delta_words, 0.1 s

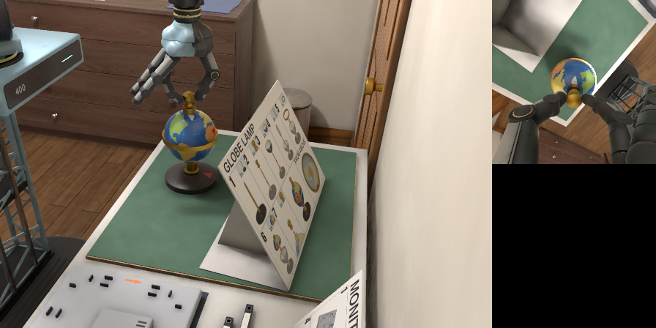R -119 485 1050, -1 100 -1, -94 -1 -33, 25, tips 0 -25 176, 30 125 157, 0 24 178, -30 121 160. Base. Camera 745, 2 54 84, 100 -3 0

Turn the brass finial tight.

R right 0 tipaway 0 close 15t500506497i500496504m500490496r500499501 B500500500
